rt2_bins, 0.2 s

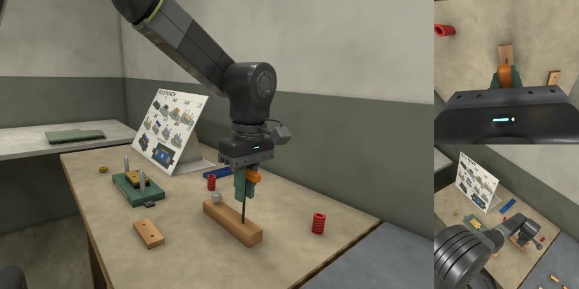R 574 79 102, 0 0 -100, -97 -22 0, 16. Base. Camera 330 -331 342, 38 88 -28, 92 -39 2

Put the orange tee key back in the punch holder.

0 128 129 125 128 128 128 255 128 128 128
